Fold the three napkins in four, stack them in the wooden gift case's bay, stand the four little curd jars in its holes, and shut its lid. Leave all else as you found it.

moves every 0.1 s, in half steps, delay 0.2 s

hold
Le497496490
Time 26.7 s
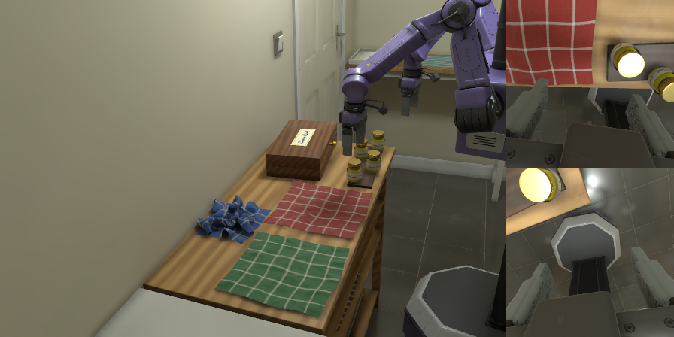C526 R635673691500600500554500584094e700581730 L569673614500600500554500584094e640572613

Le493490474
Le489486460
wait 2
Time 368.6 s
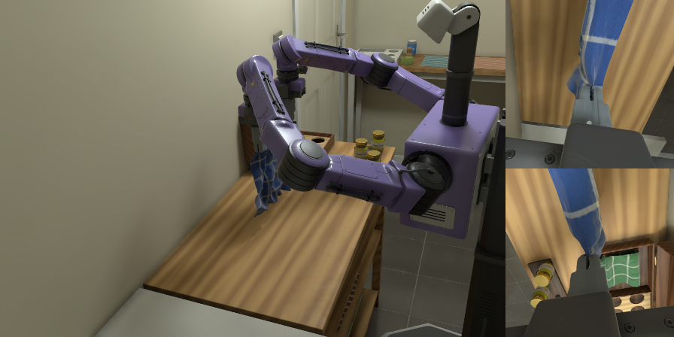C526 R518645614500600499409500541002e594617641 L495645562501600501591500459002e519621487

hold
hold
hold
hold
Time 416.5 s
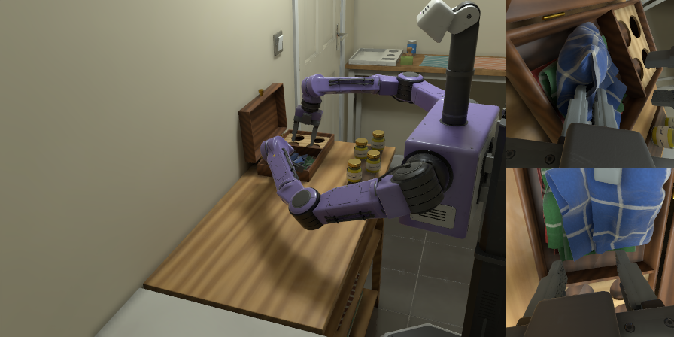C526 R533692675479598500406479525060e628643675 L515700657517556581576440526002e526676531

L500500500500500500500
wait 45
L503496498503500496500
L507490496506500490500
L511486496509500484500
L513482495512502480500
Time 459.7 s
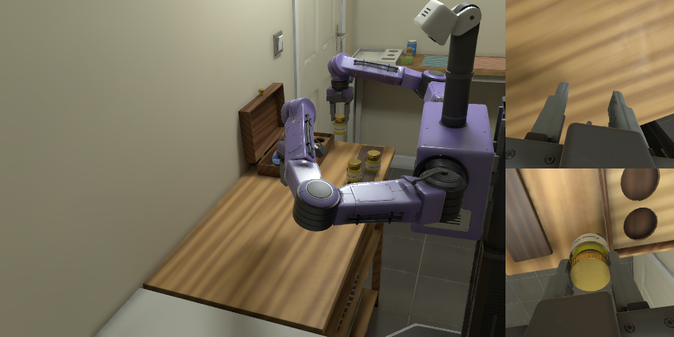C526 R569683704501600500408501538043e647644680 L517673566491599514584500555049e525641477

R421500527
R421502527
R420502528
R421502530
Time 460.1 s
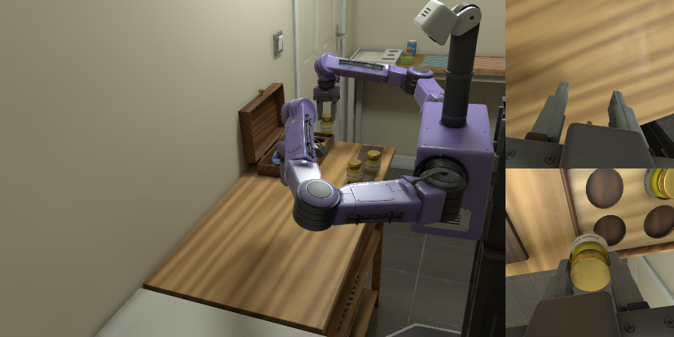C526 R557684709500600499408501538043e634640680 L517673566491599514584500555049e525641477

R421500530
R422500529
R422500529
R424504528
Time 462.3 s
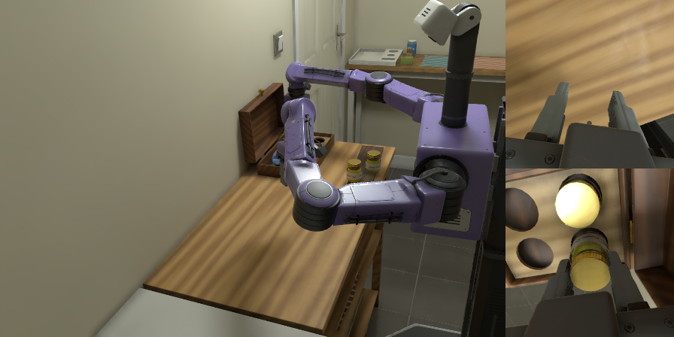C526 R531693719500600500408500538043e600641671 L517673566491599514584500555049e525641477

R500510500
R500510500
R499510498
R499510498
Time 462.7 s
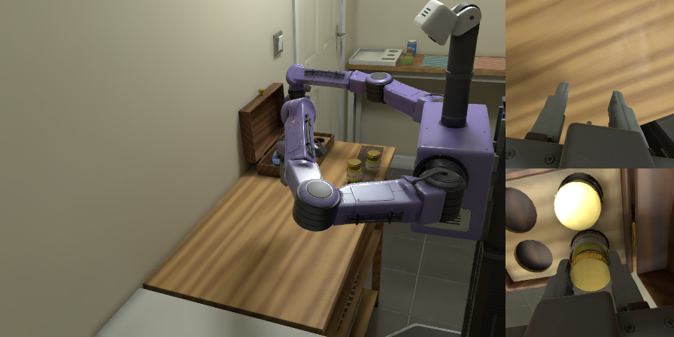C526 R532695719500600500408500538043e601641671 L517673566491599514584500555049e525641477

R500512500
R500512500
R500512500
R502508499
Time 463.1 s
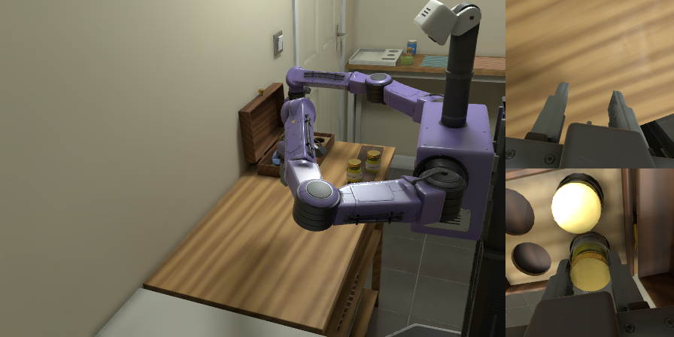C526 R531697719500600500408500538043e601642671 L517673566491599514584500555049e525641477

R502504499
R500498500
R500498500
hold
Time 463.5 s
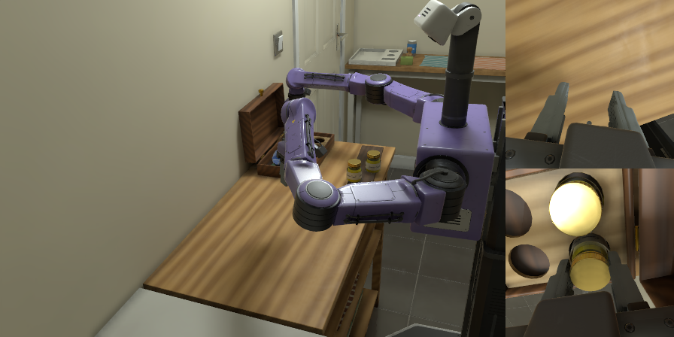C526 R531698719500600500408500538043e601642671 L517673566491599514584500555049e525641477

hold
hold
hold
R502498499500500500517
hold
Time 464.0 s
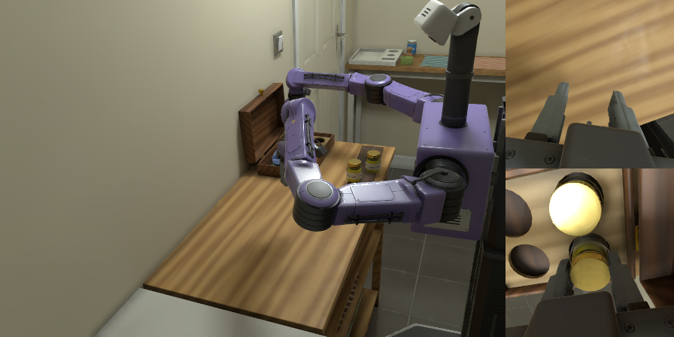C526 R531698719500600500408500538043e600642671 L517673566491599514584500555049e525641477

hold
hold
hold
hold
R500488500
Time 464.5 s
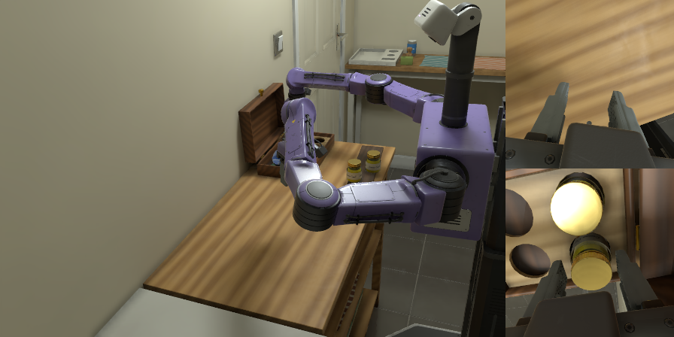C526 R532698719500600500408500538060e601642671 L517673566491599514584500555049e525641477

R500474500
R501452497
R503440489
R514440467
R526452444
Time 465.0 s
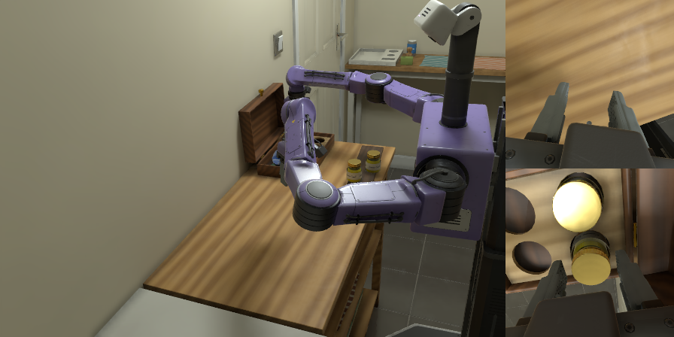C526 R532695719500600500408500538060e601641671 L517673566491599514584500555049e525641477

R538468424
R544480414
R545486409
R544490407
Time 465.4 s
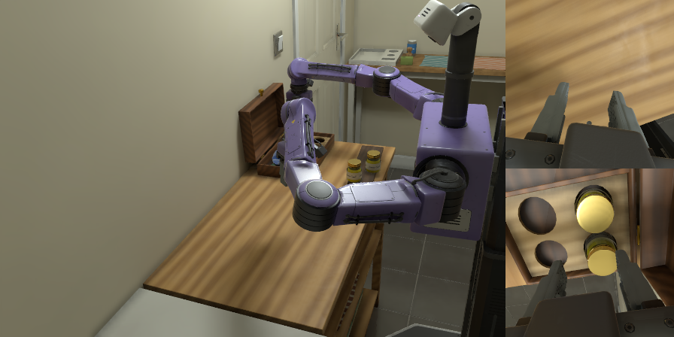C526 R534687712500600501408500538060e610636675 L517673566491599514584500555049e525641477

R546490406e569506517
R546490406
R547488408
R545488409497498499503
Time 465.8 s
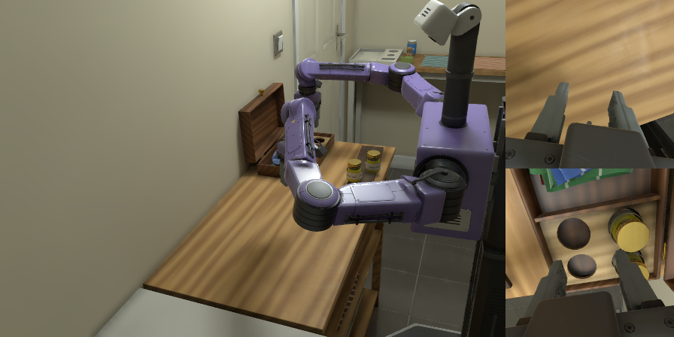C526 R542685696500600501408499538060e625636679 L517673566491599514584500555049e525641477

R544490407
R544492407
R544496407499500498500
R544500407
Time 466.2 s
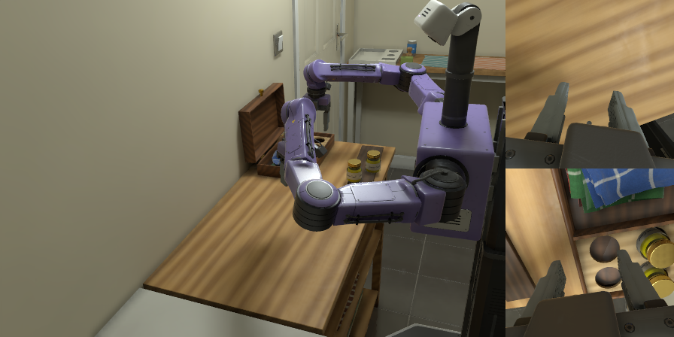C526 R549683682499600500407499538063e633637680 L517673566491599514584500555049e525641477

R544506407
R544508407
R547510408
R544510407
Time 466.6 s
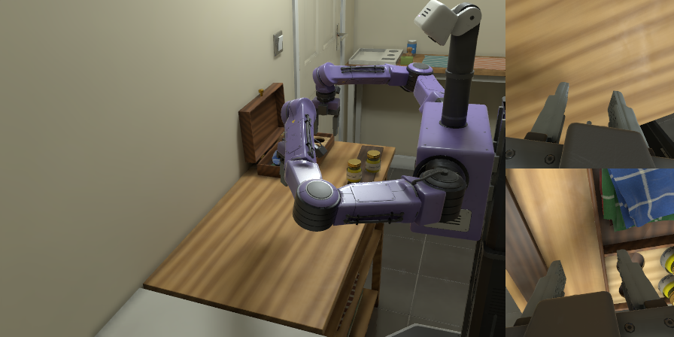C526 R555683669500600501407499538063e638637680 L517673566491599514584500555049e525641477

R544510407
R544510407
R545510409
R545510409
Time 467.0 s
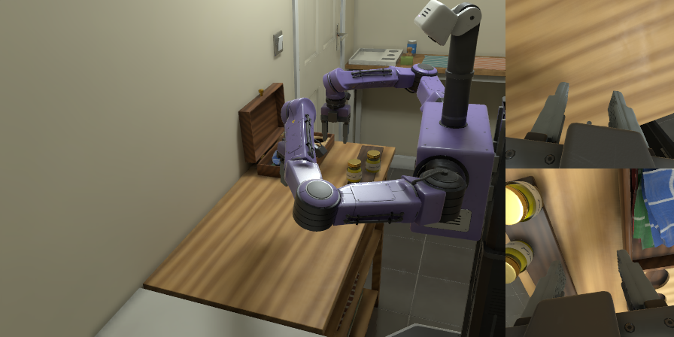C526 R562684653500600500407500538063e642638680 L517673566491599514584500555049e525641477

R544510414
R539508421
R532508434
R525506450
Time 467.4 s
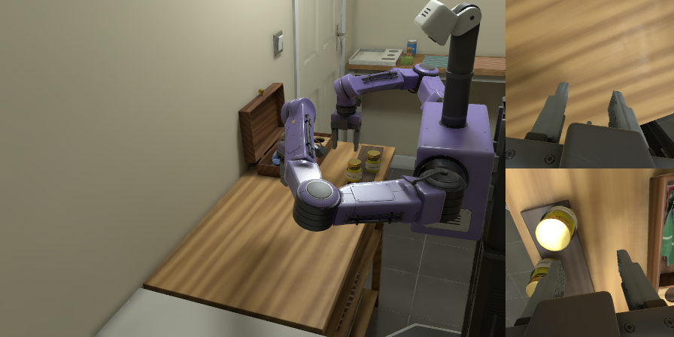C526 R568686640500600500407500538063e642638680 L517673566491599514584500555049e525641477

R515504469
Re497506502
R503500494
hold
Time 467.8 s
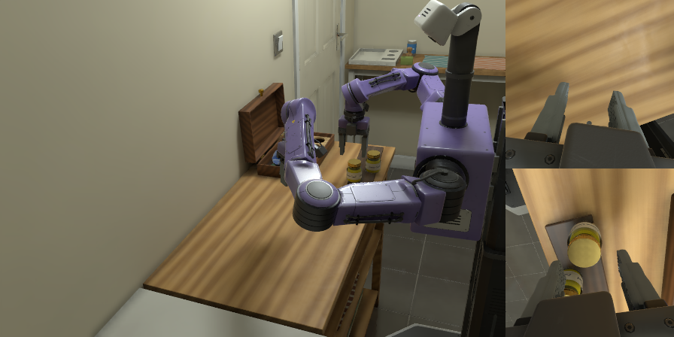C526 R573687631500600500408500538063e641637680 L517673566491599514584500555049e525641477

hold
hold
hold
R501508497
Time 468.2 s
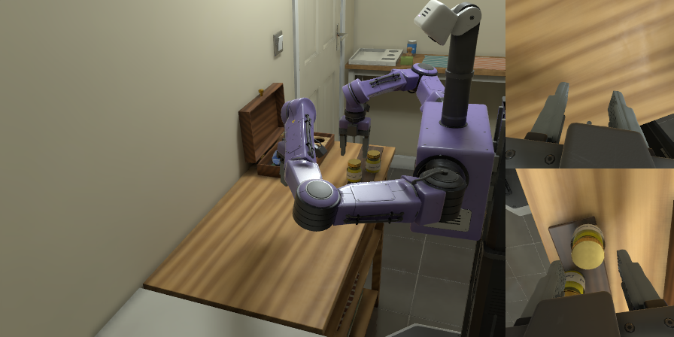C526 R573687630500600500407500538063e641638680 L517673566491599514584500555049e525641477

R500516496
R502526495
R502532495501500502500
R503536496
R501536497
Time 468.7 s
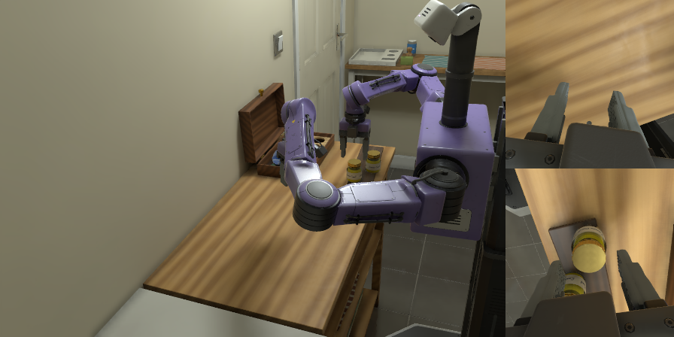C526 R573689630500600500407500538063e640639680 L517673566491599514584500555049e525641477

R502534499
R500530500
hold
hold
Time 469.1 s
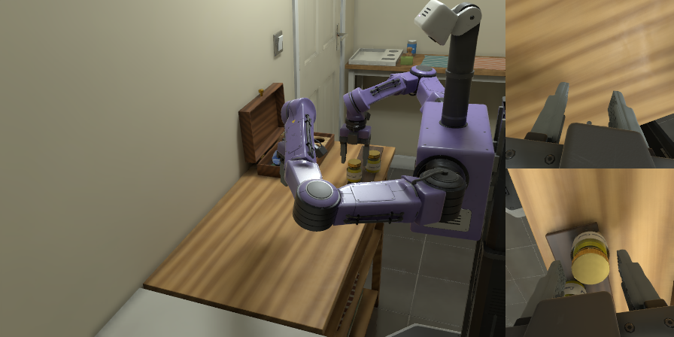C526 R573695629500600500407499538063e640640680 L517673566491599514584500555049e525641477

hold
hold
R500500500500500500471
hold
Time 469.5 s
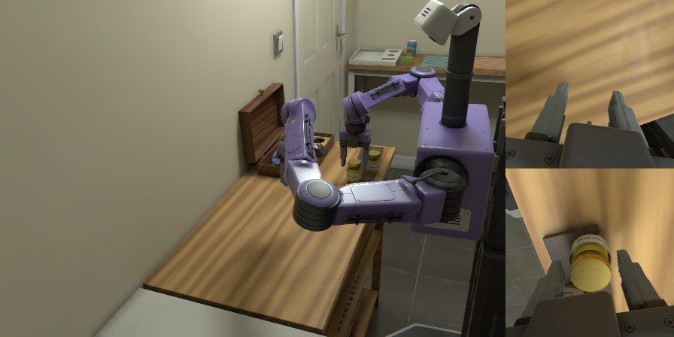C526 R573697630499600500407499538063e640640680 L517673566491599514584500555049e525641477

hold
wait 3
R500490500
R500478500
R500458500
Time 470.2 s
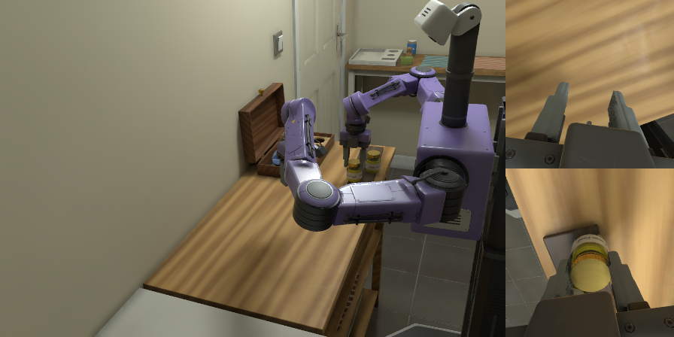C526 R573697630499600500407499538043e640640680 L517673566491599514584500555049e525641477

R497444504
R491440521499500498500
R481446540
R474458560
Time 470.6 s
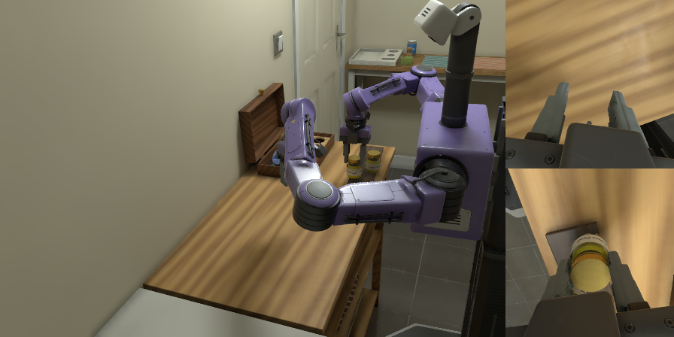C526 R573692630499600500407499538043e641639680 L517673566491599514584500555049e525641477

R468470570
R465478577
R466484578
R464488579
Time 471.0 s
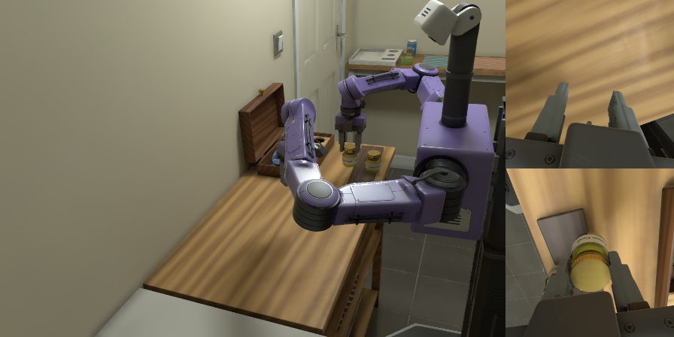C526 R569684639500600499408501538043e642638680 L517673566491599514584500555049e525641477

R465492581
R465496581
R465498581
R464500579
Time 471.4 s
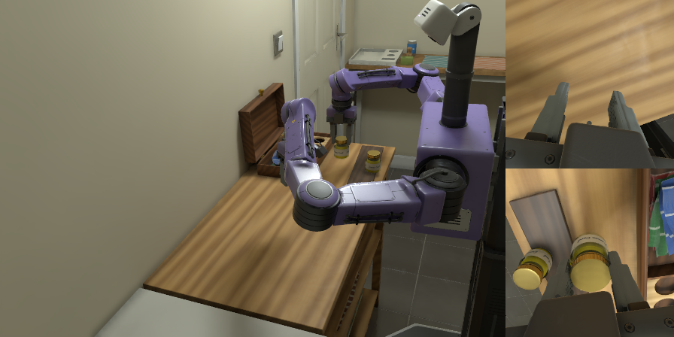C526 R564683652500600499407501538043e642638680 L517673566491599514584500555049e525641477

R464500579
R464500579
R464502579
R465502581
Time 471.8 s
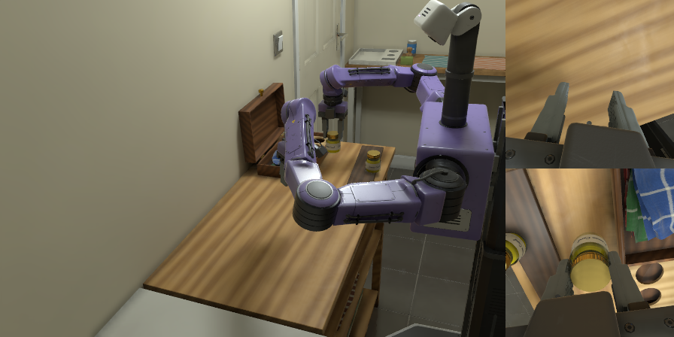C526 R558683664501600499407501538043e639638680 L517673566491599514584500555049e525641477

R465502581e470504500
R464500579e468502500
R464500579
R464502579
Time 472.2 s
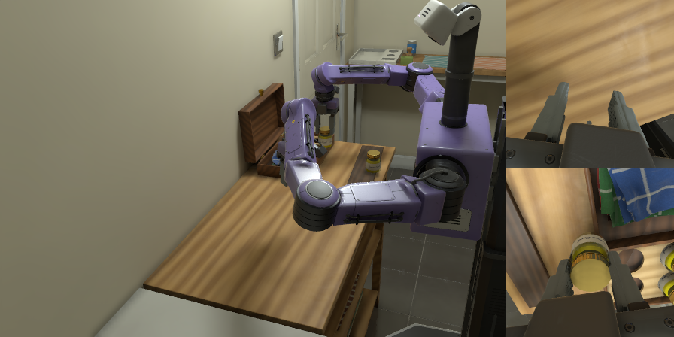C526 R552683677501600499407501538043e635637680 L517673566491599514584500555049e525641477

R466504578
R470516565
R477530549
R487538530
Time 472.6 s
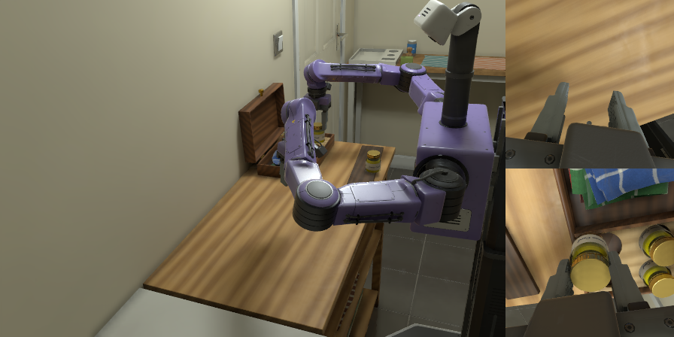C526 R547684690501600499407501538043e629637679 L517673566491599514584500555049e525641477

R494536515
R498524505
R500512500
hold
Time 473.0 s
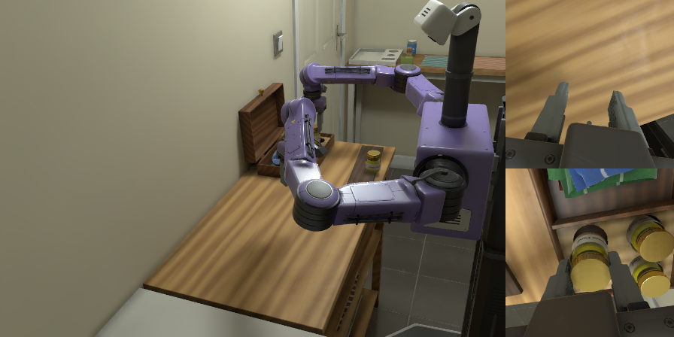C526 R545690695500600500407501538043e627638679 L517673566491599514584500555049e525641477

hold
hold
hold
R501502497
R501506497501502502500
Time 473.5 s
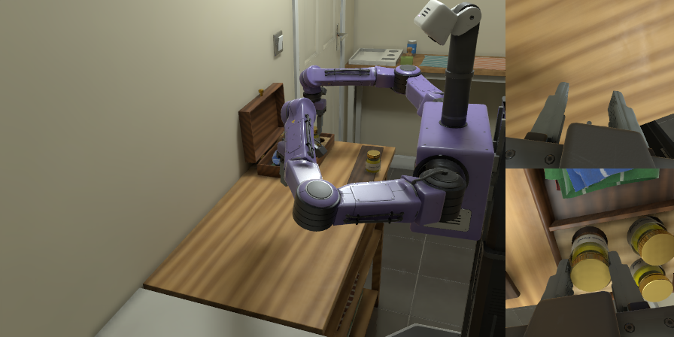C526 R545691695500600500407500538043e627638679 L517673566491599514584500555049e525641477

R501508497
R499510498
R499510498
R500512500
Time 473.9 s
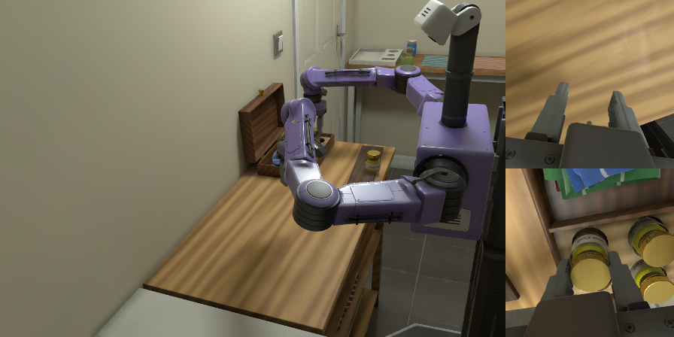C526 R545692694500600500408500539043e628638680 L517673566491599514584500555049e525641477

R500512500
R502512499
R502510499
R502510499
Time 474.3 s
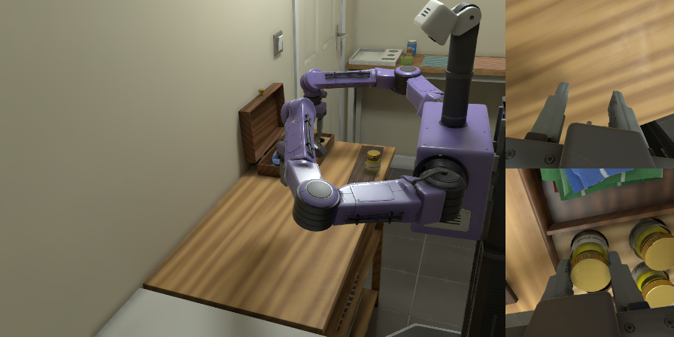C526 R545694694500600500408500539043e628639680 L517673566491599514584500555049e525641477

R500510500
R500512500
R500512500
R500510500
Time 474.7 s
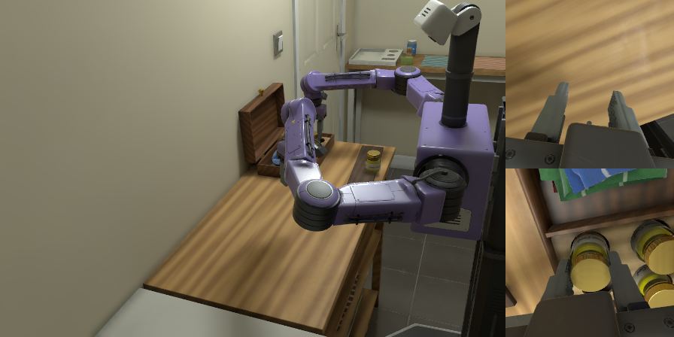C526 R545696694500600500408500539043e628640680 L517673566491599514584500555049e525641477

R499510498
R499510498
hold
hold
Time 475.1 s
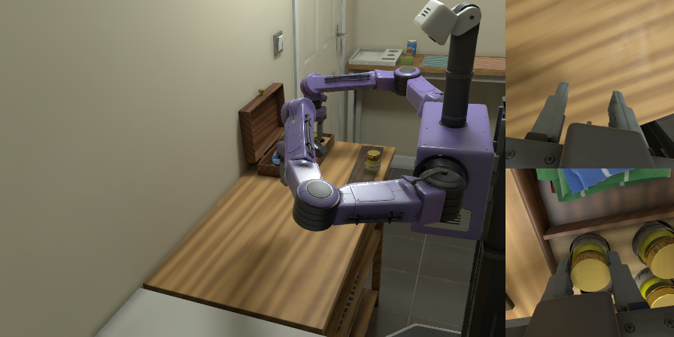C526 R545698694500600500408500539043e627640680 L517673566491599514584500555049e525641477

hold
R500500500
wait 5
R500500500500500500517
hold
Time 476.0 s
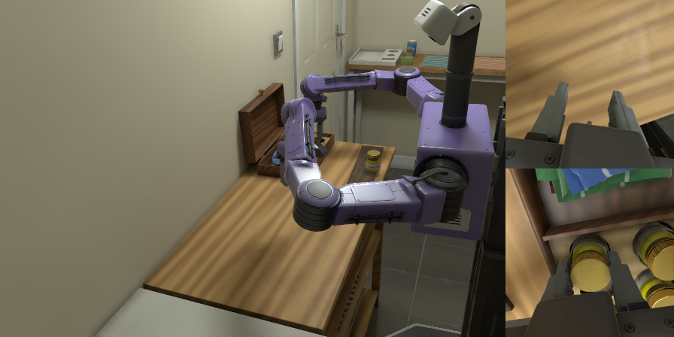C526 R545698694500600500408499539043e627640680 L517673566491599514584500555049e525641477

hold
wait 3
R502488499
R502474499
R501454497
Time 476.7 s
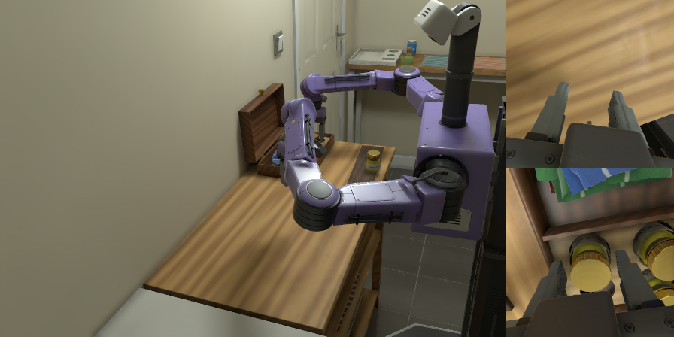C526 R545698694500600500408500539060e627640680 L517673566491599514584500555049e525641477

R506442494
R521442479496500500500
R536448462492500502500
R552462446490500503500
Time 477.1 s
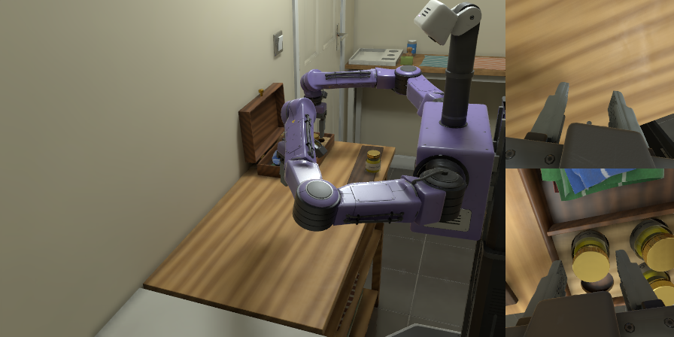C526 R545692694499600500408499539060e629638680 L517673566491599514584500555049e525641477

R562472438489500504500
R566480434489498504500
R567484431486498503500
R569486430486500503500
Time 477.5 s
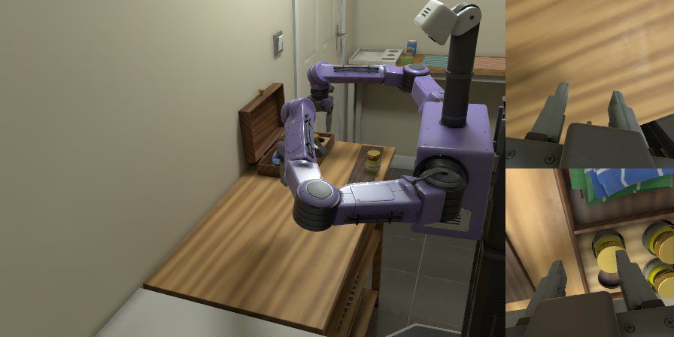C526 R551686687498600496408499539060e636638680 L517673566491599514584500555049e525641477

R569486430486500503500
R570488432486500503500
R570492432487500505500
R569500430486500503500
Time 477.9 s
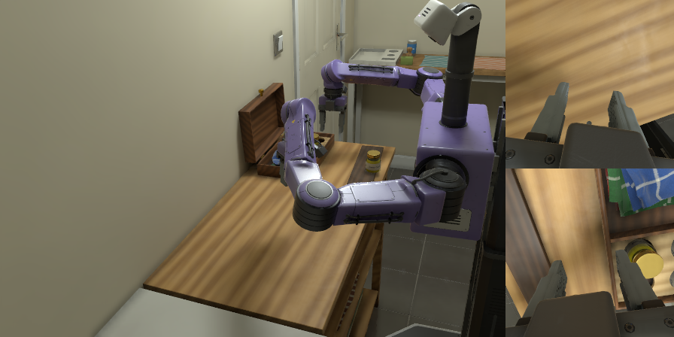C526 R562683677495599489408499538060e647642680 L517673566491599514584500555049e525641477

R569506430486500503500
R569510430486498503500
R569512430486498503500
R569514430487500505500e568540467
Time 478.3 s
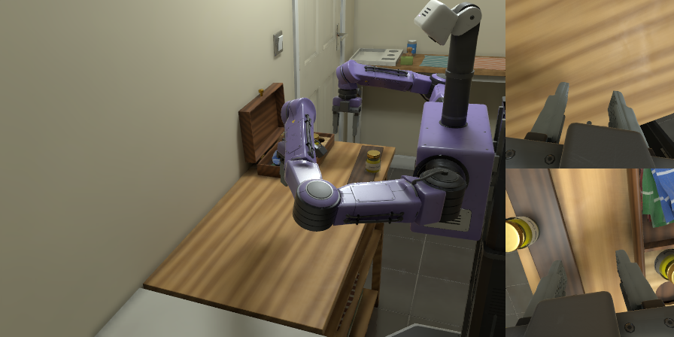C526 R574683665492598482408500539060e661650676 L517673566491599514584500555049e525641477

R569514430489500504500
R566514434488500502500
R560512439488500502500
R550510450489500501500
